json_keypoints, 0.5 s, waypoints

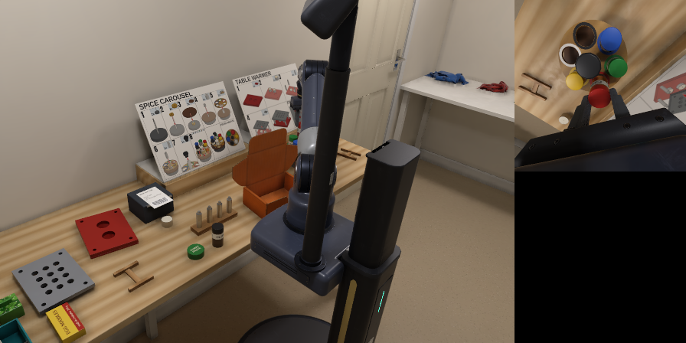R 465 -478 166, -1 0 -100, 54 84 0, 37. Base. Camera -522 916 902, 57 -65 -50, -73 -68 5
{"arm": {"points": [465.4, -477.9, 286.4, 449.4, -501.6, 166.5, 479.8, -453.9, 166.4]}, "base": [0.0, 0.0, 0.000]}

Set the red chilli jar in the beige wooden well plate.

{"arm": {"points": [464.9, -474.1, 275.4, 453.3, -494.7, 155.7, 477.2, -457.1, 155.2]}}
